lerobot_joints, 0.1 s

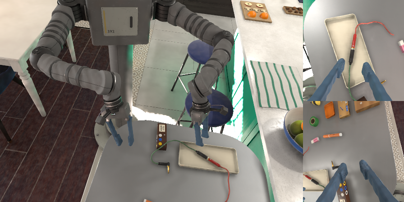R joints 84 18 -76 76 -140 92 49, 706 -18 170, 41 20 -89, -27 -91 -32, 32. L joints 87 43 -90 84 -142 93 64, 693 320 112, 37 16 -91, 72 -68 17, 45. Camera 1157 -32 946, -63 14 -76, 14 99 7
{"right_j1.pos": 84.2, "right_j2.pos": 17.6, "right_j3.pos": -76.2, "right_j4.pos": 75.6, "right_j5.pos": -139.8, "right_j6.pos": 91.9, "right_j7.pos": 49.4, "right_grip.pos": 26, "left_j1.pos": 87.3, "left_j2.pos": 43.4, "left_j3.pos": -89.9, "left_j4.pos": 83.7, "left_j5.pos": -141.6, "left_j6.pos": 93.2, "left_j7.pos": 63.8, "left_grip.pos": 36}

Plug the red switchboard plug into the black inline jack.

{"right_j1.pos": 84.2, "right_j2.pos": 17.6, "right_j3.pos": -76.2, "right_j4.pos": 75.6, "right_j5.pos": -139.8, "right_j6.pos": 91.9, "right_j7.pos": 49.4, "right_grip.pos": 26, "left_j1.pos": 87.5, "left_j2.pos": 45.9, "left_j3.pos": -88.2, "left_j4.pos": 86.9, "left_j5.pos": -140.3, "left_j6.pos": 92.5, "left_j7.pos": 63.9, "left_grip.pos": 36}
